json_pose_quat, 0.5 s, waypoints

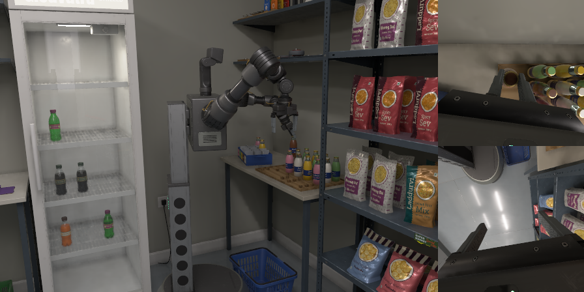R 399 -290 1202, -1 0 -100, 96 28 -1, 110. L 724 497 1020, 50 2 -87, 4 -100 -1, 29. Base. Camera -184 -2096 1499, 14 97 -20, 99 -15 -2
{"right": {"position": [0.399, -0.290, 1.202], "rotation": [0.004, -0.600, -0.800, 0.002], "gripper": 0.110}, "left": {"position": [0.724, 0.497, 1.020], "rotation": [0.007, -0.966, -0.017, -0.257], "gripper": 0.029}, "base": [0.000, 0.000, 0.000]}

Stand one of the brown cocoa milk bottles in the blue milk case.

{"right": {"position": [0.398, -0.289, 1.203], "rotation": [0.003, -0.600, -0.800, 0.001]}, "left": {"position": [0.607, 0.629, 1.082], "rotation": [0.023, -0.962, -0.083, -0.257], "gripper": 0.019}}
